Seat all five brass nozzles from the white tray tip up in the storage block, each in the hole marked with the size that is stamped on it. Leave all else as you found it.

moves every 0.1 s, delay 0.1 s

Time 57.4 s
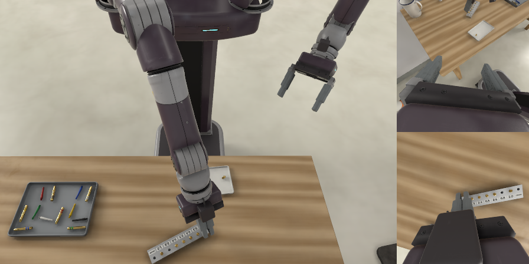C554 R508669300519590460410500457006e475570369 L569637380457565437427516567094e591530419

hold
hold
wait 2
R499502502
R498504502
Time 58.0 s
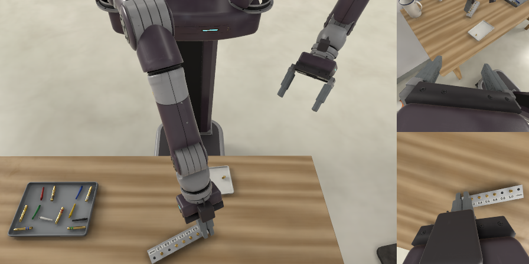C554 R508670300519590460410500457006e476571369 L569637380457565437427516567094e591530419

R498503501
hold
R499499501
hold
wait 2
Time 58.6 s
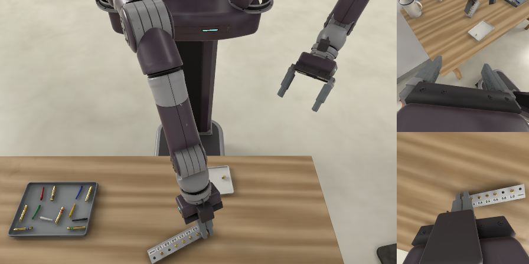C554 R508671300519590460410500457006e475571369 L569637380457565437427516567094e591530419

R500500501
R500502501
R499503501
R499503501
R499503501
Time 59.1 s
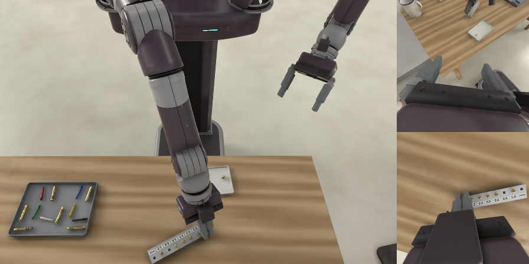C554 R508672300519590460410500457006e475573369 L569637380457565437427516567094e591530419

R499502501
R499501501
hold
hold
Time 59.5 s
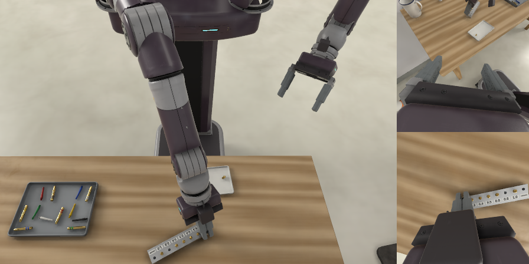C554 R508673300519590460410500457006e475574369 L569637380457565437427516567094e591530419

R499500501500500500510
R499500501500500500503
hold
hold
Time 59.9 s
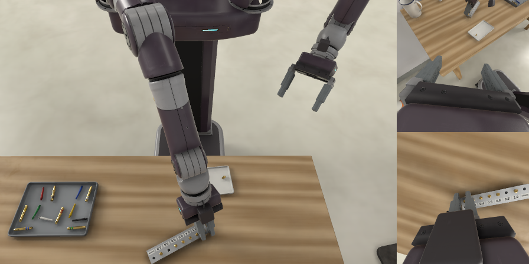C554 R508673300519590460410500457008e475574369 L569637380457565437427516567094e591530419

hold
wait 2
R499494501
R499490501500499500500
R501488504500493500500
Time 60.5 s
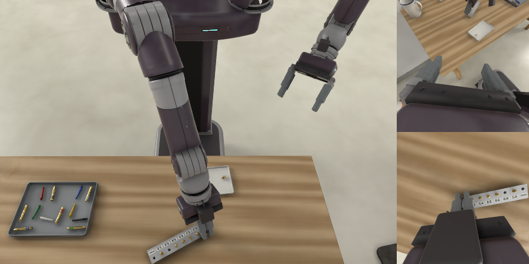C554 R508671300519590461410500456008e475572369 L569637380457565437427516567094e591530419

R503489507500486501500
R504491511501483501500
R505492515501483501509
R506494518501482501500
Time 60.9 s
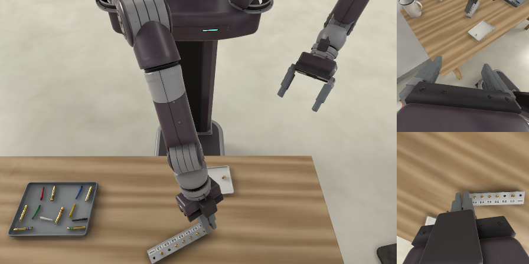C554 R510668304526590466423499437017e475566368 L569637380457565437427516567094e591530419

R507495518501482501500
R506496518501482501500
R506497518501483502500
R506497518500483502500
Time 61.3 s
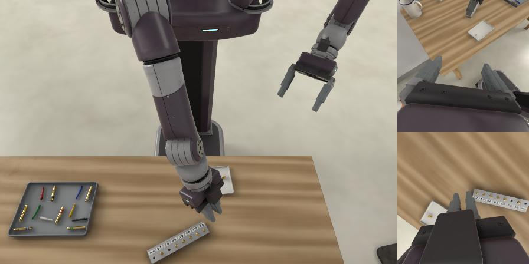C554 R513666312532591475442498418017e475563369 L569637380457565437427516567094e591530419

R506498519501482501500
R506497518501483501500
R505498519501483501500
R505498519501483501500
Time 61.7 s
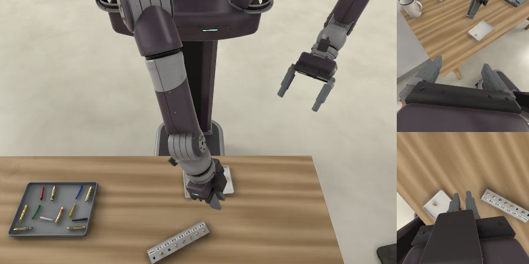C554 R516666319535592485466497406017e476561370 L569637380457565437427516567094e591530419

R505499519501483502500
R505500519501483502500
R506500519501483501500
R506500518501483501500
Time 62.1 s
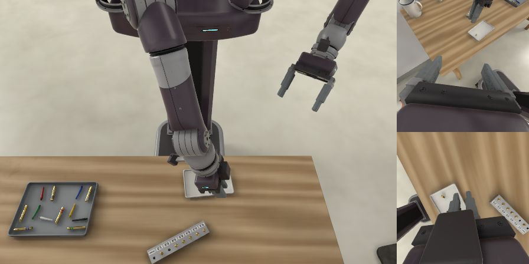C554 R519666328535594495492498400017e478560371 L569637380457565437427516567094e591530419

R505501518501483501500
R504502519501483501500
R505502518501483501500
R505503517500482502500
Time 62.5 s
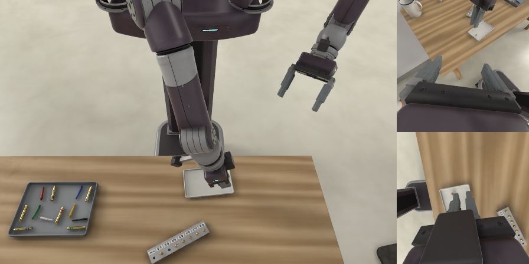C554 R522667335533594505518499402017e480561372 L569637380457565437427516567094e591530419

R504505516500483502500
R502506513501483501500
R500506509501484501500
R500504504500490501500
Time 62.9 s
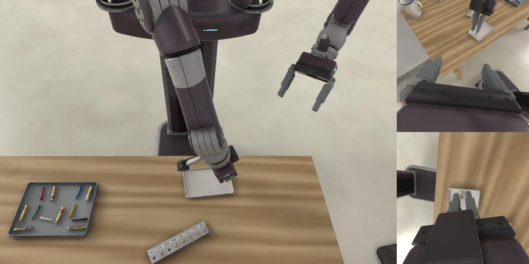C554 R523670341528595514543500410017e482565373 L569637380457565437427516567094e591530419

R500502502500497500500
hold
R499500501
hold
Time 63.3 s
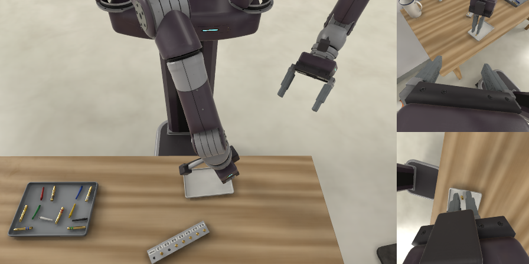C554 R524671341527595515546500411017e483566373 L569637380457565437427516567094e591530419

hold
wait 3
R499500501
R499502502
R500504504
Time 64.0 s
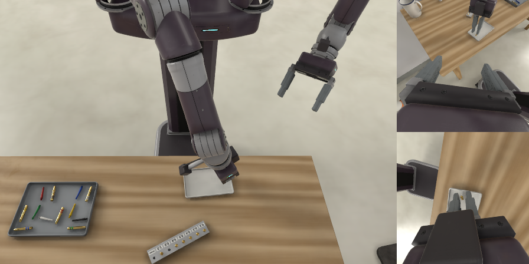C554 R523672341527595515545500411017e483566373 L569637380457565437427516567094e591530419

R500504504
R500504503
R500504503
R500503503
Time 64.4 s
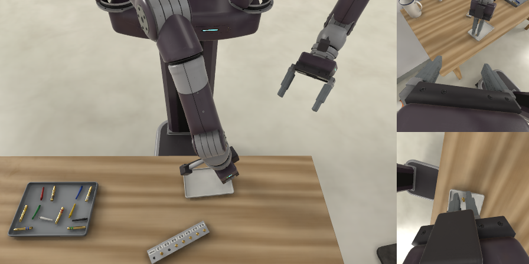C554 R524674342527595515546501411017e483568374 L569637380457565437427516567094e591530419

R499502502
R499502501
hold
R499500501
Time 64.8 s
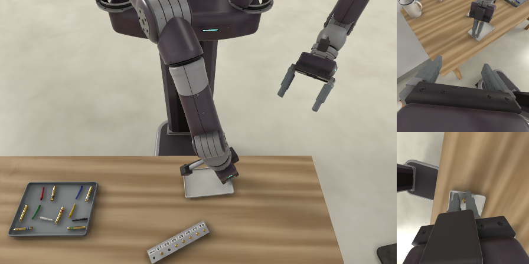C554 R524675343527595514545500411017e483569374 L569637380457565437427516567094e591530419

R499500501
R499501501
R499501501
hold
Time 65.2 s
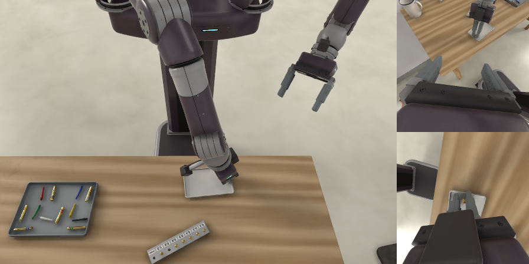C554 R524676343527595515545501411017e483570374 L569637380457565437427516567094e591530419

R499500501
hold
R499500501
hold
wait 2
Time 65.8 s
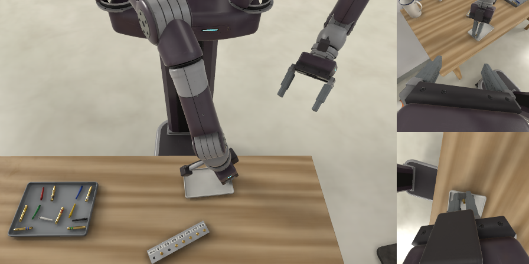C554 R524676343527595514545500411017e483570374 L569637380457565437427516567094e591530419

R499499501500500500483
hold
hold
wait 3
R500494501
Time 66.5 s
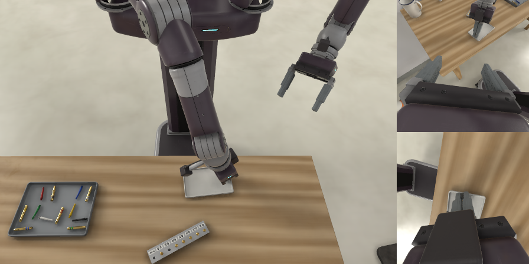C554 R524676343527595514545500411007e483570374 L569637380457565437427516567094e591530419

R500490500500501500500
R499490500500507500500
R498493500500514500500
R497495500500517500500
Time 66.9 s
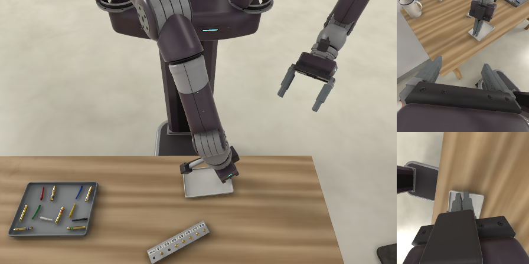C554 R524673342529595512538500408007e483565374 L569637380457565437427516567094e591530419

R497494500500517500500
R495494500500517500500
R494495500500517500500
R494496500500517501500
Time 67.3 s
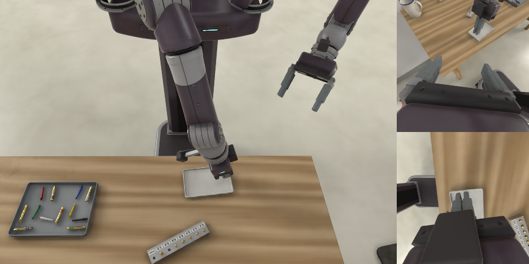C554 R523671342531595504513500401007e482560375 L569637380457565437427516567094e591530419

R493497500500516501500
R493498501500516500500
R493499501500517500500
R493498500499517500500
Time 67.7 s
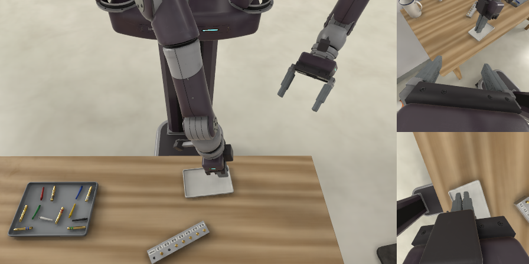C554 R520670342531595497487501401007e482557375 L569637380457565437427516567094e591530419

R492499501500517500500
R492499501500517500500
R492500501500517500500
R492501501500516501500
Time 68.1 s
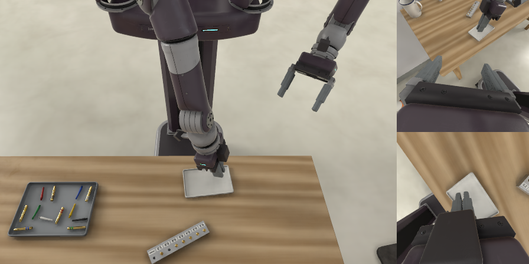C554 R517670341529595489461501408007e482555377 L569637380457565437427516567094e591530419

R493501500500517501500
R493502501499517500500
R493503501499517500500
R494503500500517500500
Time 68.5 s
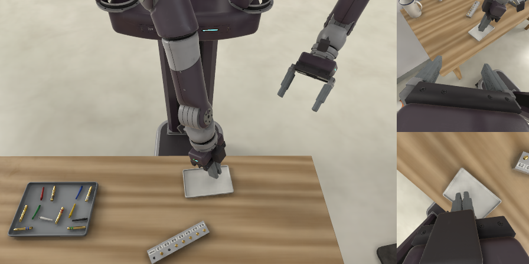C554 R514671341525595481439500421007e482555379 L569637380457565437427516567094e591530419

R494504501500517500500
R496503501500517500500
R497502500499515500500
R498501501499509500500
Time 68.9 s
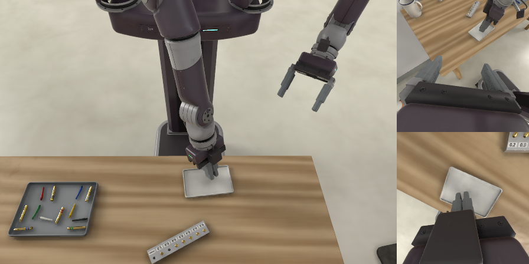C554 R512673341519595476420501440007e484556380 L569637380457565437427516567094e591530419

R499500500
hold
R499500501500500500500
hold
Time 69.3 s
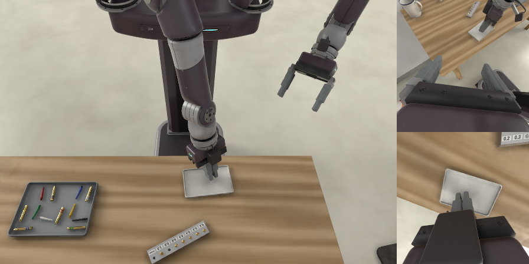C554 R512673341518595474417500444007e484556380 L569637380457565437427516567094e591530419

hold
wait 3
R498500500
R496501499
R496502498
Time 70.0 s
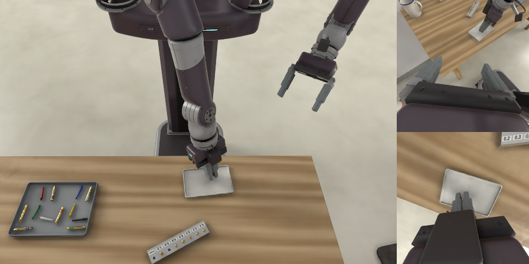C554 R512674340518595474417500444007e484557380 L569637380457565437427516567094e591530419

R498502499
R499502501
hold
R499500501
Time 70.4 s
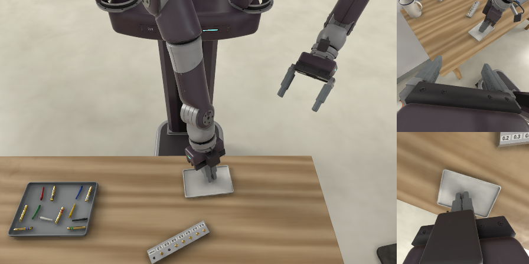C554 R511675340518595474417500444007e484558380 L569637380457565437427516567094e591530419

R499500501
R499501501
hold
R499500501
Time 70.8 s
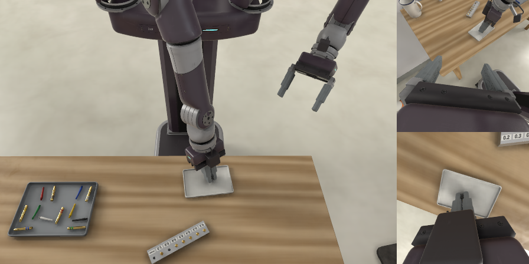C554 R511676340518595474417500444007e484558379 L569637380457565437427516567094e591530419

R499500501
hold
R499500501
hold
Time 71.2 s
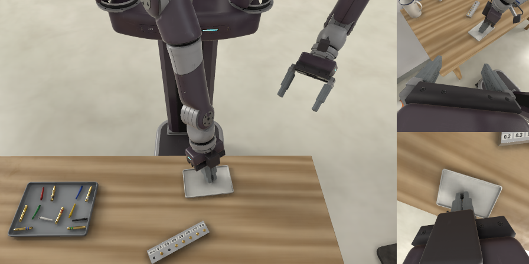C554 R511676340518595474417500444007e484559380 L569637380457565437427516567094e591530419

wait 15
Re499502502
R498499501500500500510e499503503
Re498502504
R499498501e500501502
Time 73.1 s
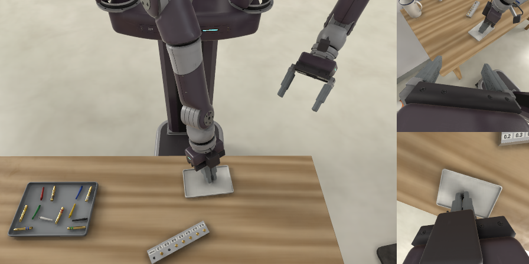C554 R511676340518595474417500444017e483559380 L569637380457565437427516567094e591530419

Re502498498
R499497501501500501500e501500501
R500497501504500503500e501499499
R499496500508501505500
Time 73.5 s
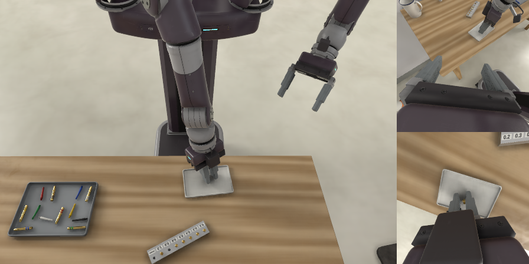C554 R512676340518595476418501443017e484558380 L569637380457565437427516567094e591530419

R498497500510501508500
R499499500512500508500
R499498500512500508500
R499498500510500507500
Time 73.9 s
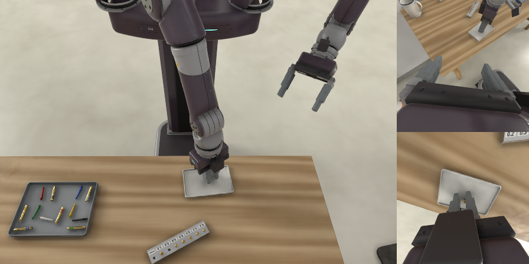C554 R512675339506599492417501444017e485562377 L569637380457565437427516567094e591530419

hold
R500499501502500501500
hold
hold
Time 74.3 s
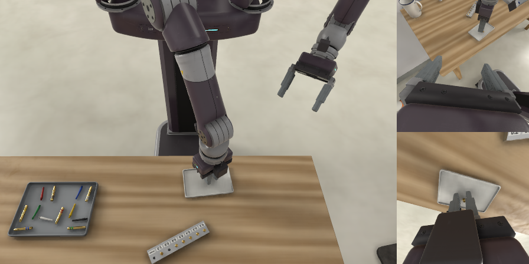C554 R512674339501600499417500444017e486564377 L569637380457565437427516567094e591530419

hold
R499500501
R499501502
R499502502
R499502501
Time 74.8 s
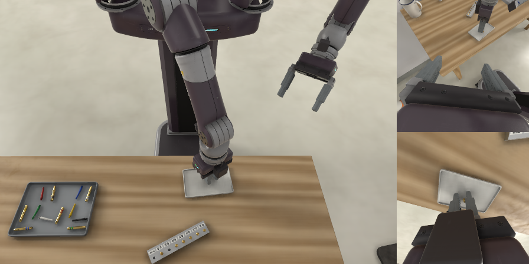C554 R512675340501600499417500444017e486565377 L569637380457565437427516567094e591530419

R499501501
R499501501
R499501501
hold
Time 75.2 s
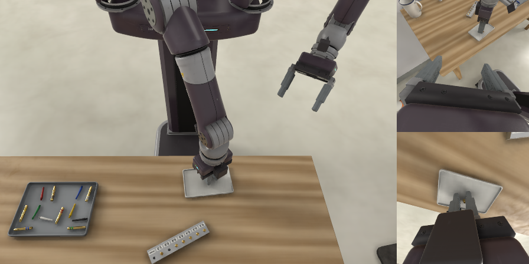C554 R512676340501600499417500444017e486565377 L569637380457565437427516567094e591530419

R499500501
R499501501
hold
R499500501
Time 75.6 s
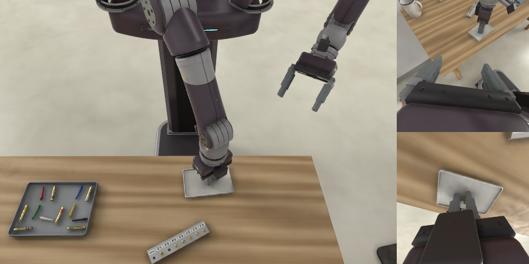C554 R512677340501600499417500444017e486566377 L569637380457565437427516567094e591530419

R499501501
hold
R499500501
hold
R499501501
hold
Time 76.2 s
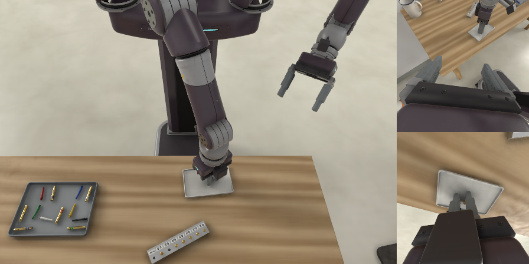C554 R512677340501600499417500444017e486566377 L569637380457565437427516567094e591530419

R499499501
hold
hold
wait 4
R499498501500500500483
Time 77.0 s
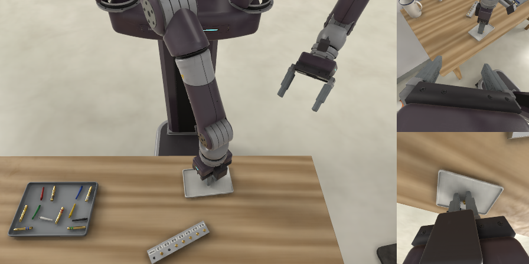C554 R512677340501600499417500444017e486566377 L569637380457565437427516567094e591530419

hold
hold
hold
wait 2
R499494501
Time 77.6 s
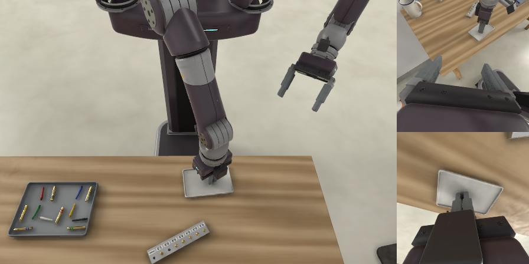C554 R512677340501600499417500444007e486566377 L569637380457565437427516567094e591530419

R499490501498500499500
R500491501493500496500
R500493500488500492500
R499493501486500490500
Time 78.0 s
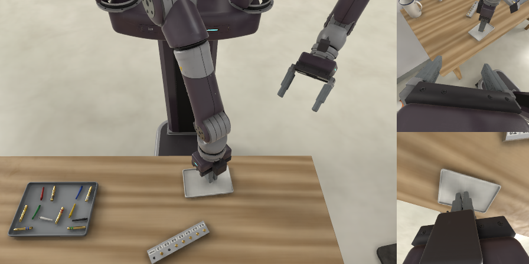C554 R512674340507599489417500444007e485559378 L569637380457565437427516567094e591530419

R498492501486500490500
R498492501485500491500
R499492500485501490500
R499493501486500490500
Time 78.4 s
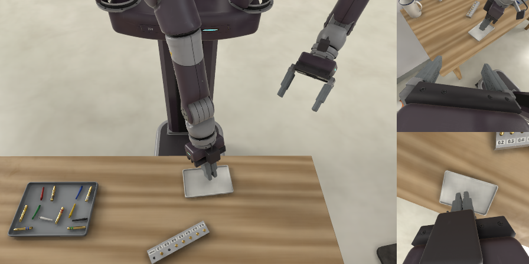C554 R511670340522592467417500445007e483554381 L569637380457565437427516567094e591530419

R499493501485500490500
R499493500485500490500
R499493500485501491500
R499493499485503492500
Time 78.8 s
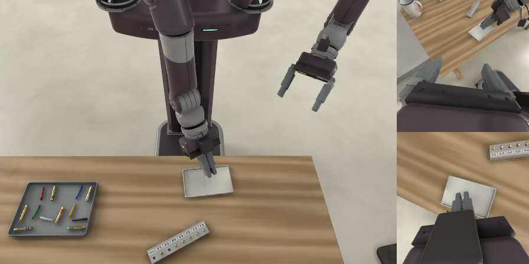C554 R511668340534579448416500445007e482555383 L569637380457565437427516567094e591530419

R499494498485506493500
R499498497486509494500
R500501497486510495500
R499503498485510495500
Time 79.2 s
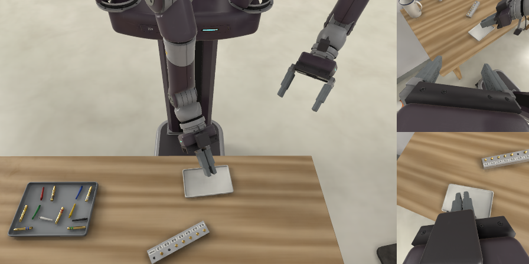C554 R511667338534563430411498455007e486562386 L569637380457565437427516567094e591530419

R498504500485510495500
R498504500486510495500
R499504501486511495500
R499504502486511495500
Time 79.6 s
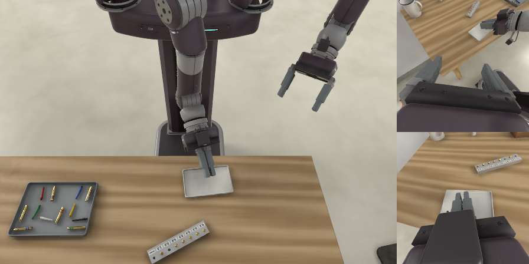C554 R511668338526543414405497470007e492575392 L569637380457565437427516567094e591530419

R499504502486510495500
R499503502486510495500
R499503502487510496500
R499502502492506497500
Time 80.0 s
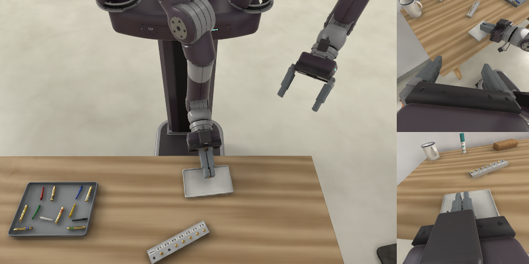C554 R511670338514523404401499486007e496589399 L569637380457565437427516567094e591530419

R499501502497502499500
hold
hold
hold
hold
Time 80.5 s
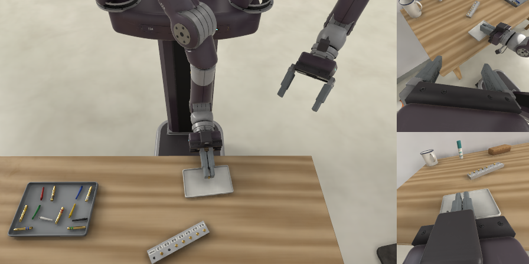C554 R511670339512521403401500487007e497591400 L569637380457565437427516567094e591530419

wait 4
R499501501
R499502501
R500502500
R500502500
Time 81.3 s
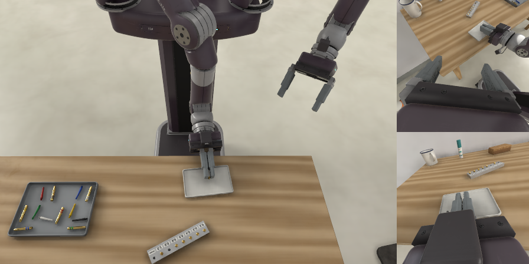C554 R511671338512520403401500487007e497592400 L569637380457565437427516567094e591530419

hold
R499501501
hold
R499501501
